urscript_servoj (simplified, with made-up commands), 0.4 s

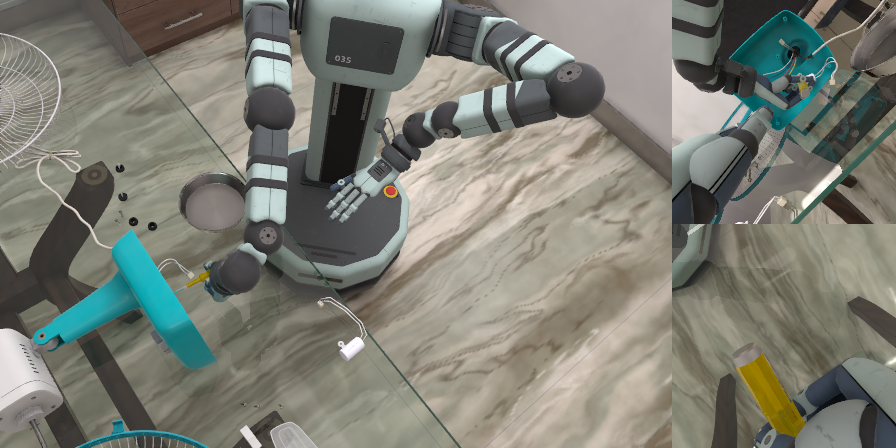R joints 94 -14 -13 30 30 -81 -70, 565 -231 57, -53 -71 -46, 31 34 -89, 0, tips 15 35 103, 15 42 104, 5 39 51, -9 36 47. L joints 121 33 44 144 15 49 -49, 387 36 101, 23 -18 -96, -74 60 -29, 24, tips 47 -87 62, 23 -122 80, 4 -126 89, -15 -121 82. Torso joints 637. Camera 1059 -27 1133, -51 3 -86, -13 99 11
right: servoj([1.6481, -0.2390, -0.2249, 0.5286, 0.5201, -1.4153, -1.2187])
right: rq_move(255)
right: set_thumb([0.015, 0.035, 0.103])
right: set_index([0.015, 0.042, 0.104])
right: set_middle([0.005, 0.039, 0.051])
right: set_ring([-0.009, 0.036, 0.047])
left: servoj([2.1104, 0.5739, 0.7692, 2.5171, 0.2676, 0.8513, -0.8593])
left: rq_move(178)
left: set_thumb([0.047, -0.087, 0.062])
left: set_index([0.023, -0.122, 0.080])
left: set_middle([0.004, -0.126, 0.089])
left: set_ring([-0.015, -0.121, 0.082])
set_torso([0.637])

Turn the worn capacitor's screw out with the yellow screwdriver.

right: servoj([1.9362, 0.0081, 0.2965, 1.0077, 0.6955, -0.8693, -1.2980])
right: set_thumb([0.017, 0.065, 0.085])
right: set_index([0.020, 0.017, 0.088])
right: set_middle([0.005, 0.038, 0.052])
left: servoj([2.1109, 0.5731, 0.7693, 2.5171, 0.2683, 0.8515, -0.8580])
left: rq_move(179)
left: set_thumb([0.047, -0.087, 0.063])
left: set_middle([0.004, -0.129, 0.086])
